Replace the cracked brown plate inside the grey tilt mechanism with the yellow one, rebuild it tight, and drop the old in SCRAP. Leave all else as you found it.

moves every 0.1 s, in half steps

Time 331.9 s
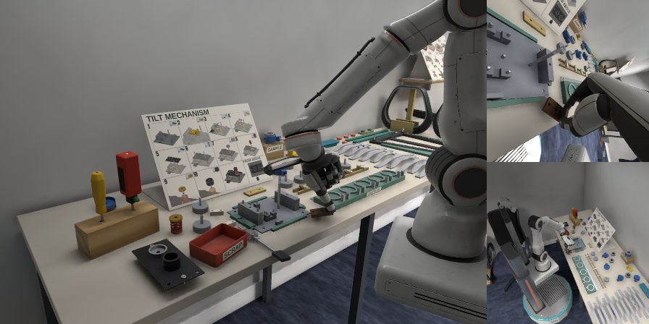C518 R564608481546589497511498599008t520546676i523586678m509564589r486561579l469560572e608478436

R523532497500508500500
R509522498
R503510500
R500506500
hold
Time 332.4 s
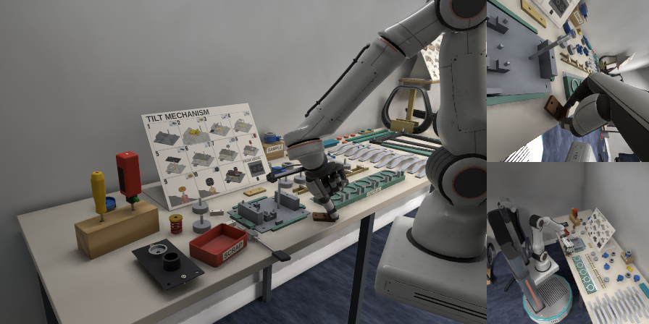C518 R566612480546589496514497599008t519546676i523586678m509564589r486561579l469560572e605479437

hold
R501502502499500498500
hold
hold
R501500502t501508498i501491498
R501498502t500503499i500497499
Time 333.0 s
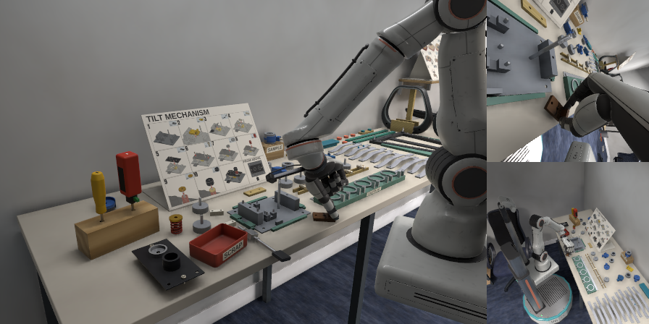C518 R566612481547588496514498599008t519546676i522586678m509564589r486561579l469560572e605479437

Rt500499500i500501500
Rt500499500
Rt500498500i500502500
Rt500498500i500502500
Rt500495500i499506500m500499502r500499502l500499502
R500498500t501495500i499506500m500500503r500496504
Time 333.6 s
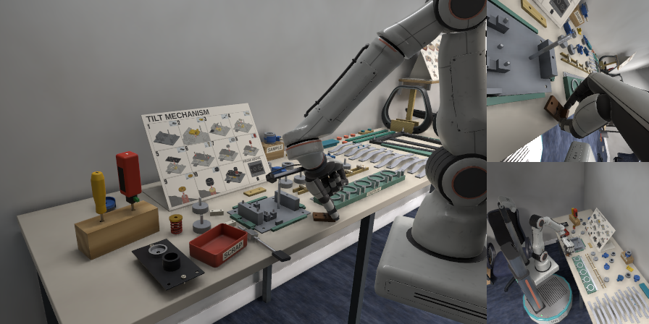C518 R566612481547588495514498599014t519542676i522590678m509564589r486560580l469560572e605479437

R500496500t502497500m500498510r500497509l501497507
R500492500m500499506r500499506l502496506
R503488500m500499510r500500504l501498507
R503484500m500500507r500500503l500500504
R503482500m499500507l500501504
